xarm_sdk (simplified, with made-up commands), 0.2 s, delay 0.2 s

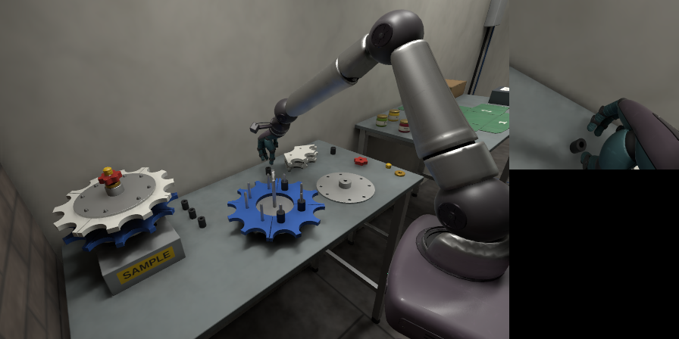R 657 -201 919, 0 0 -100, 91 -41 0, 31, tips 14 24 124, 23 69 125, 6 70 125, -10 41 66, -22 39 60. Base. Camera 112 516 1374, 57 -67 -48, -79 -61 -8
arm.set_servo_cartesian([656.5, -201.0, 918.9, -179.9, -0.1, 65.8])
arm.set_gripper_position(271)
arm.move_thumb(14.3, 23.8, 124.0)
arm.move_index(23.2, 69.4, 125.2)
arm.move_middle(6.4, 69.6, 125.3)
arm.move_ring(-10.1, 40.7, 65.8)
arm.move_little(-21.6, 38.7, 59.8)
base.move(0.0, 0.0, 0.0)

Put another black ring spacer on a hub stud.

arm.set_servo_cartesian([659.8, -203.2, 913.3, -180.2, -0.1, 65.7])
arm.set_gripper_position(273)
arm.move_thumb(14.5, 23.7, 124.0)
arm.move_index(23.1, 69.3, 125.4)
arm.move_middle(6.4, 69.5, 125.3)
arm.move_ring(-10.1, 40.6, 65.4)
arm.move_little(-21.4, 38.7, 59.9)
base.move(-0.1, -0.1, 0.0)
